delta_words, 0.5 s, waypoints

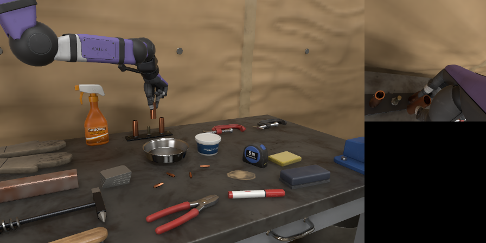R -112 204 941, 0 100 -1, 24 1 97, 12, tips 15 33 122, 24 61 123, 6 60 123, -8 28 64, -17 31 56. Base. Camera 1240, 0 27 96, 100 0 0

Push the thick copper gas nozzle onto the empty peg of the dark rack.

R left 13 down 12 away 21 tipaway 0 close 12t501512496i499494499m500494497r500500499l501500502 B500500500
